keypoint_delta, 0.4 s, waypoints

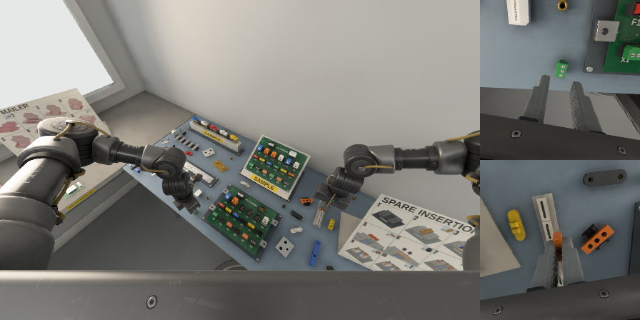R 348 654 263, 3 100 -2, -86 4 51, 8. L -206 668 262, 0 100 0, 71 0 -70, 27. Base. Head 0 52. Camera 738, 0 79 62, 100 0 0

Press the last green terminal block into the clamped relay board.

R410468476491501517498500491 L503546503499500500500500500 B501500500
